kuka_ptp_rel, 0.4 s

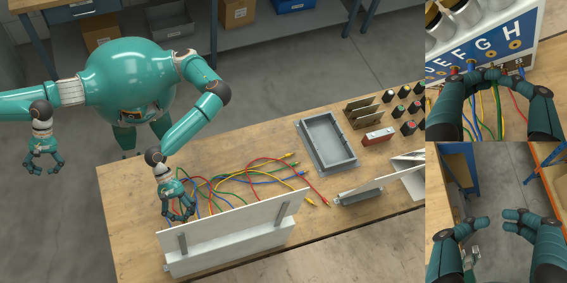R joints 163 111 -96 137 -87 105 -25, 396 -369 1099, 49 -30 -82, -27 -95 18, 18, tips 0 -18 129, 12 17 131, -12 17 130. L joints 143 42 -101 85 -110 72 -34, 692 37 1066, 76 13 -63, -19 -89 -41, 1, tips 0 11 130, 12 0 127, -12 -15 132. Torso joints 385. Base. Camera 1156 -19 2390, -47 16 -87, 31 95 0

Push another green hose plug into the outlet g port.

R: GRIP(18.8)
L: PTP_REL {A1 -1.13, A2 -1.13, A3 0.21, A4 -4.17, A5 -0.28, A6 -2.00, A7 -2.74}
L: GRIP(0.0)
